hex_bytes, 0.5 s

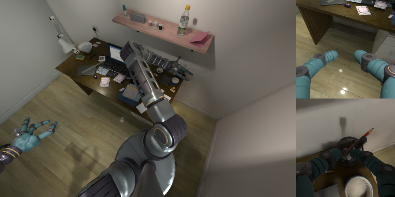R 368 984 892, 60 68 41, 62 -8 -78, 19, tips 0 -25 232, 37 162 209, 0 22 235, -37 161 209. L -795 886 228, 16 51 84, 99 -5 -15, 40, tips 0 35 232, 37 -164 207, 0 -32 234, -37 -164 207. Camera 1116, 0 89 46, 100 0 0

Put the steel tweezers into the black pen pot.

8B881057A800800800E7680080080080080F7EA80080080080080E7F2800800800800800800CD2800800800800800800800800800800800800
